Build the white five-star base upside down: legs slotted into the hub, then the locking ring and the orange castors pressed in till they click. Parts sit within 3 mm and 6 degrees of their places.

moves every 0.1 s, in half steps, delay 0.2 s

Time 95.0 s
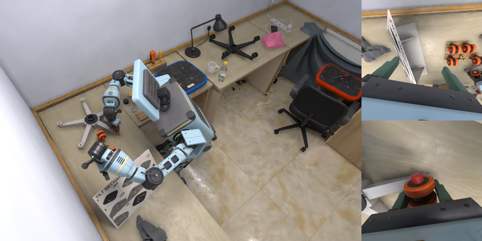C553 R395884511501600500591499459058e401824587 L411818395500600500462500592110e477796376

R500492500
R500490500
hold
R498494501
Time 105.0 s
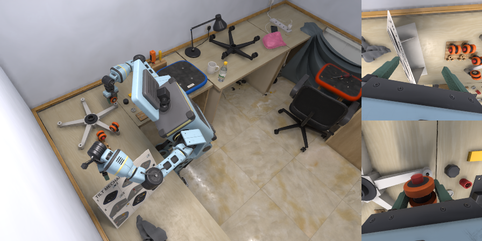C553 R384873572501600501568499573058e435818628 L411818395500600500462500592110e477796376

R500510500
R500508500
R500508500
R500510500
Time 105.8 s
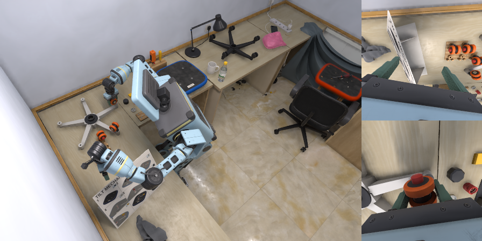C553 R384880573500600502568499573058e435819628 L411818395500600500462500592110e477796376

R500512500
R500514500
R500514500
R500518500
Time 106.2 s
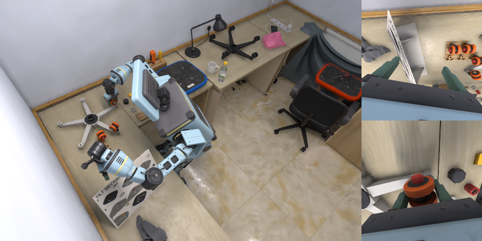C553 R384881573500600502568499574058e435819628 L411818395500600500462500592110e477796376

R500522500
R500522500
R500530500
R500534500
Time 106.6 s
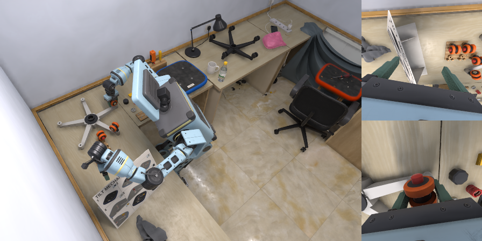C553 R384884573500600502568498573058e435819628 L411817395500600500462500592110e477796376

R500538500
hold
R500536500
R500526500
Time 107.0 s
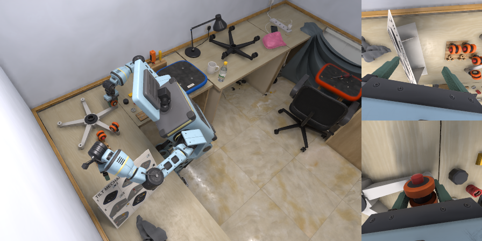C553 R384884573500600503568498573058e434819627 L412818395500600500462500592110e477796376

R500514500
R500504500
R500496500498498501509
R500492500
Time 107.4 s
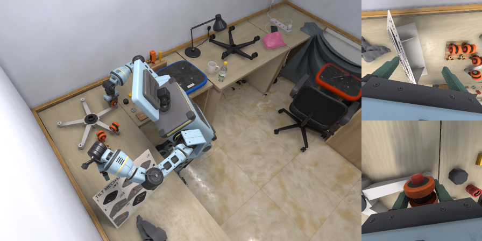C553 R384884573500600502568498573058e434819627 L411818395500600500462500592110e477796376

R499490498
hold
hold
hold
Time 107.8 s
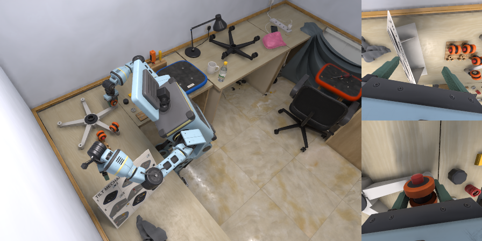C553 R384883573501600503568498574058e435819628 L411818395500600500462500592110e477796376

hold
R499498498498500501516
hold
R502500499
hold
R501500502
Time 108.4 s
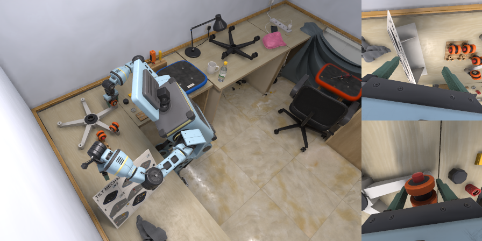C553 R383883572501600502568498574074e434819627 L411818395500600500462500592110e477796376

R501486502
R501468502
R501446502
R500434496
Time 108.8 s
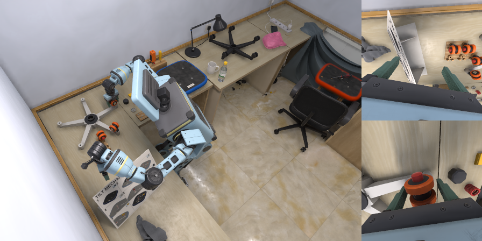C553 R384881573501600502568498574074e435819628 L411818395500600500462500592110e477796376

R498438479
R496452457500502500500
R490468420500504500500
R487484389500504500500
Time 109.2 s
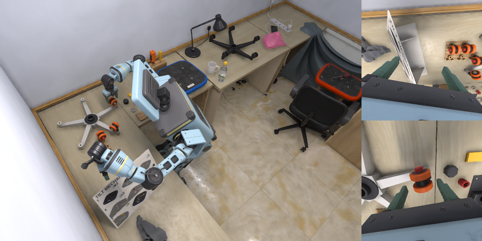C553 R384869571500600502568499574074e434817627 L411818395500600500462500592110e477796376

R486496375500506500500e416488423
R486502370498506501500e418486412
R486504370498506501500
R488504370498506501500
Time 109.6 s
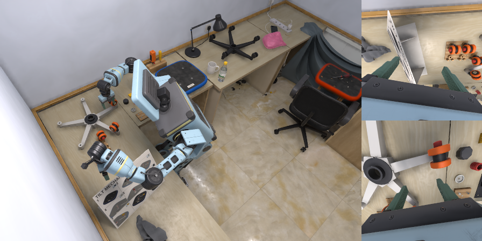C553 R381864549500600502570499571074e418816614 L411818395500600500462500592110e477796376

R485504368498506501500
R486508370498506501500
R486506370498504501500
R486504370498504501500e471494381
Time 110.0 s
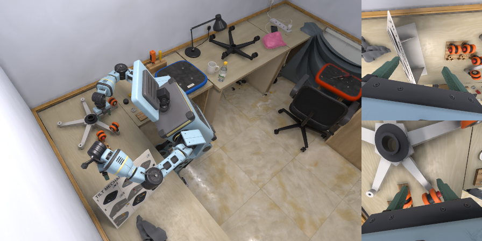C553 R377865520500600501574499568074e403814591 L411817395500600500462500592110e477796376

R486504370498506501500
R487506372498506501500
R487508383498504501500
R488504397498504501500
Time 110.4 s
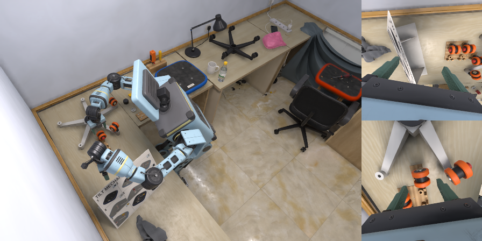C553 R374866491500600500576500565074e396814564 L411817395500600500462500592110e477796376

R489502416498504501500
R491502437
R492502458498502501500
R497502475
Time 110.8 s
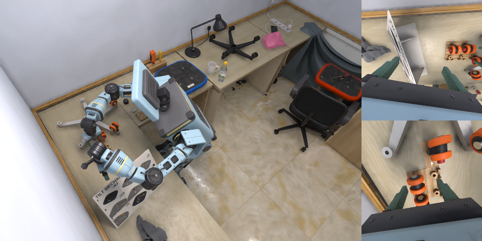C553 R371867468500600500579500562074e397815540 L411818395500600500462500592110e477796376

R498500490
hold
R500500500
hold
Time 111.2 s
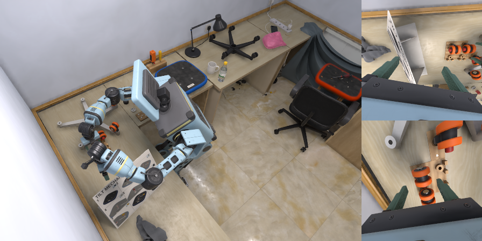C553 R370867462500600499579501561074e399815533 L411818395500600500462500592110e477796376

R500502500
R499512503
R500524504
R499542503
R499556503503498501500
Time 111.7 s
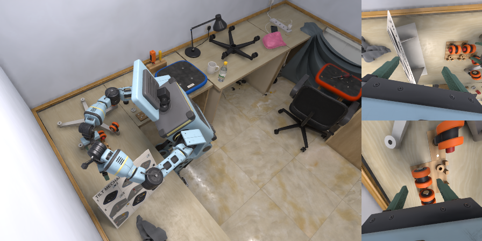C553 R370869462500600499579501561074e399815533 L411818395500600500462500592110e477796376

R501560502
R500554500500500500500
R500546500
R500536500
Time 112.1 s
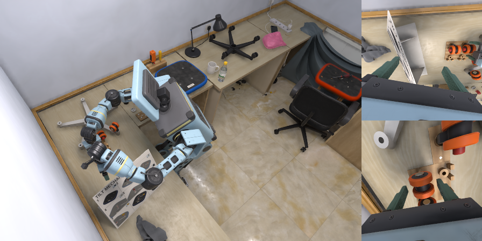C553 R370881462499600500578500562074e399821533 L411818395500600500462500592110e477796376

R500524500
R499512498
R500506500
hold
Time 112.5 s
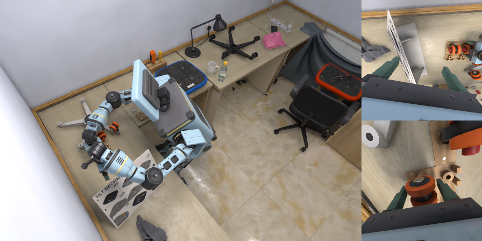C553 R370888462500600500579500562074e399825533 L411818395500600500462500592110e477796376

hold
R500500500500500500460
R500500500500500500460
R500500500500500500460
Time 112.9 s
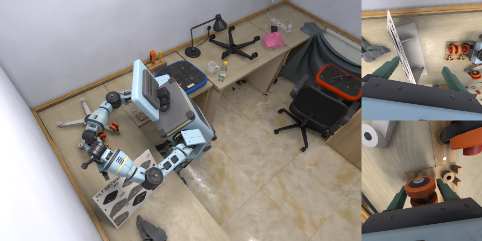C553 R370888462499600500579500562074e399826533 L411818395500600500462500592110e477796376

R500500500500500500460
R500500500500500500490
R500500500500500500490
R500500500500500500490
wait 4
R500486500
R500470500
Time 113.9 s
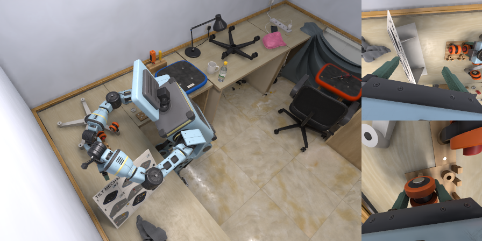C553 R370888462499600500579500562058e399826533 L411818395500600500462500592110e477796376

R500442500
R500418506
R498402522
R495400543
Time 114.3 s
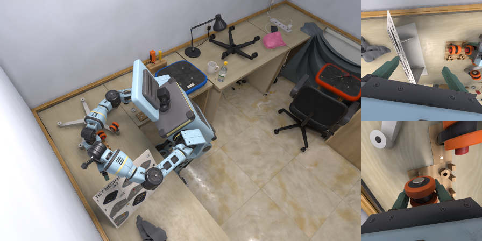C553 R370879462499600500579501562058e399822533 L411818395500600500462500592110e477796376

R493420571
R492444595e488466591
R490470611
R490488618
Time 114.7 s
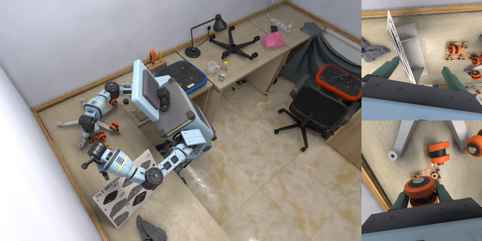C553 R369860475499600500579501562058e396812543 L411818395500600500462500592110e477796376

R491500621
R490498618
R490498607
R492500591
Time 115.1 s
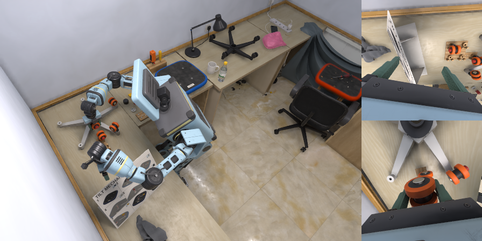C553 R367858501499600500579501562058e396810568 L411818395500600500462500592110e477796376

R493500571
R494500556
R497500537
R499500524
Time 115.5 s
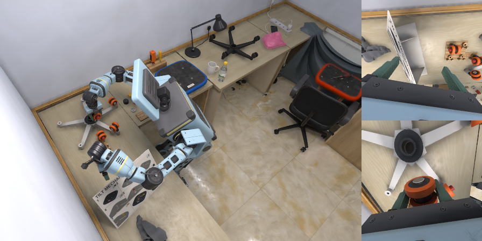C553 R366858519500600500579500562058e401812586 L411818395500600500462500592110e477796376

hold
hold
hold
R500498500
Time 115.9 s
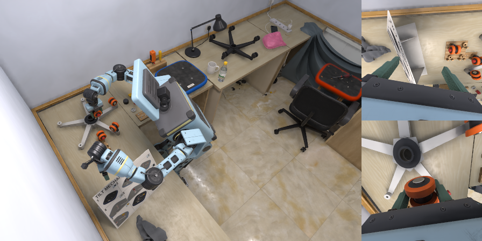C553 R366858524500600500579500562058e403812590 L411818395500600500462500592110e477796376

B501500501
B507502510
B517506527
B529510544
B537513555
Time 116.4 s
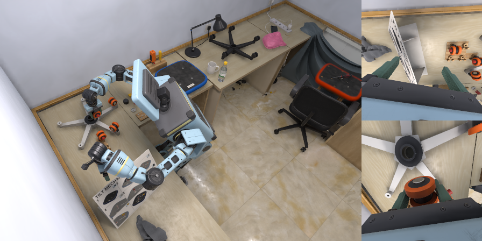C553 R364857520500600499577501563058e401812588 L412817392500600499460501592110e478796375

B539514559
B537513556
B530510547
B520506531
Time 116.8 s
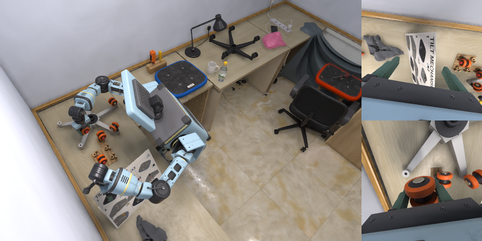C553 R351858481500600500566500575058e378812558 L420818363500600500445500583110e487796359

B508503513
hold
hold
hold
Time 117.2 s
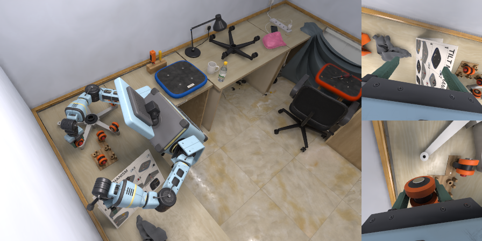C553 R347858462500600500559500580058e366812536 L425818350500600500438500579110e495796350

hold
hold
hold
hold
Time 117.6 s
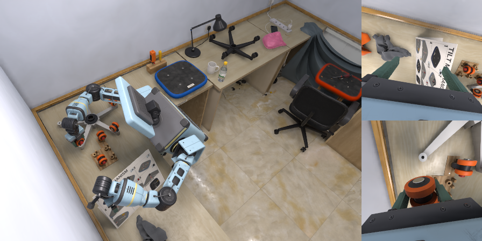C553 R348858463500600500560500580058e366812537 L426818351500600500439500579110e495796350

R497508510500490500500
R492520524500478500500
R487536544498462501500
R483548556498450501500
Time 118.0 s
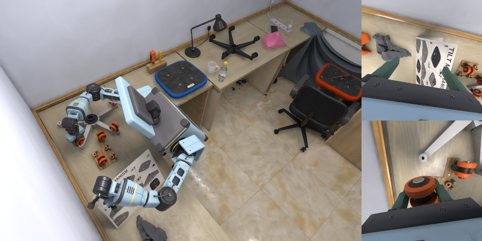C553 R348859465500600500555500583058e366813538 L426818351500600500439500579110e495796350

R482548554498452501500
R485538544498460501500
R489526532500470500500
R495516519500482500500
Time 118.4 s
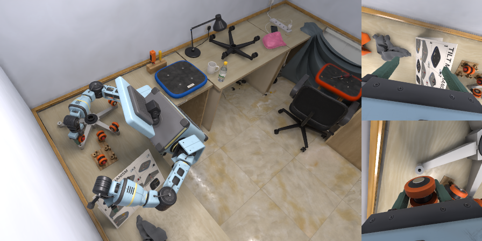C553 R344869476500600499524501597058e368817548 L426818351500600500439500579110e495796350

R497506508500492500500
hold
R500498500
hold
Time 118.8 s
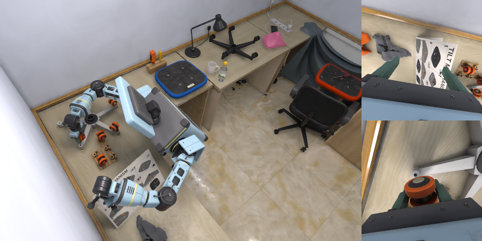C553 R343872480500600499512501599058e370819552 L426818351500600500439500579110e495796350

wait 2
R496508500
R489516500
R487522501503498501500
R490522502
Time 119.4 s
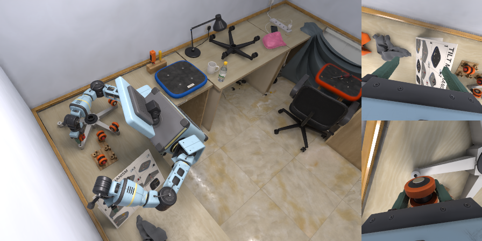C553 R342873480500600499512501599058e370819552 L426818351500600500439500579110e495796350

R494516502
R498510501
R500506500
R500506500
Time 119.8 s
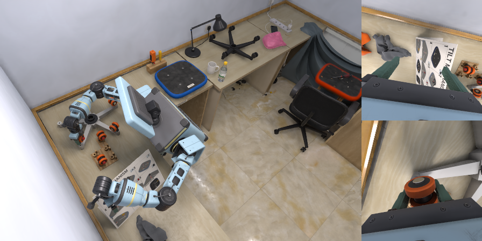C553 R340877480500600500511500599058e369820551 L426818351500600500439500579110e495796350

R500508500
R500510500
R500506500
hold
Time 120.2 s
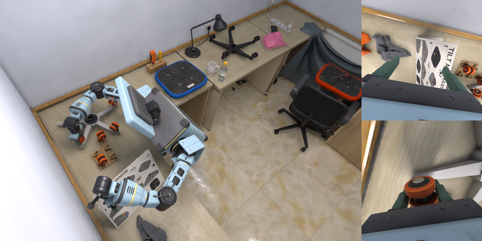C553 R340879480500600500511500599058e369821551 L426818351500600500439500579110e495796350

hold
R500506500
R500512500
R500514500
R500514500
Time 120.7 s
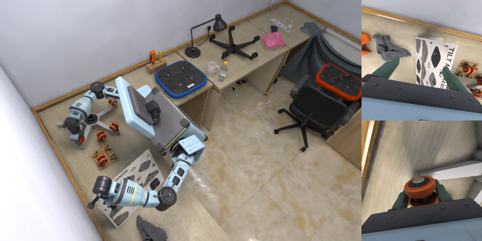C553 R340880480500600500511500599058e369822551 L426818351500600500439500579110e495796350

R500518500
R500522500e499500498
R500526500
R500534500
